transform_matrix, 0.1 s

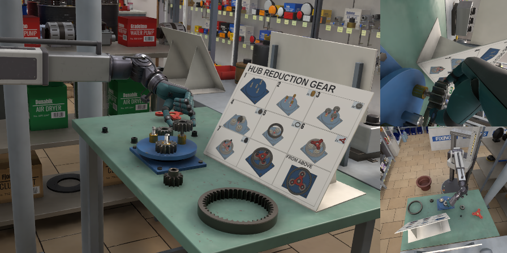R 740 245 99, 29 -75 -59, 93 36 1, 26, tips 14 15 122, 15 78 123, 7 33 70, -8 29 64, -18 31 57. Base. Camera 982 -986 480, -17 94 -30, 98 19 5
matrix: -0.204 0.935 0.291 0.740 0.554 0.355 -0.753 0.245 -0.807 0.007 -0.590 0.099; gripper: 0.026; thumb: 0.014 0.015 0.122; index: 0.015 0.078 0.123; middle: 0.007 0.033 0.070; ring: -0.008 0.029 0.064; little: -0.018 0.031 0.057
base: 0.000 0.000 0.000

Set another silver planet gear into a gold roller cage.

matrix: -0.205 0.934 0.291 0.739 0.553 0.356 -0.753 0.245 -0.807 0.007 -0.590 0.093; gripper: 0.011; thumb: 0.015 0.040 0.116; index: 0.017 0.054 0.119; ring: -0.009 0.029 0.063; little: -0.017 0.031 0.057
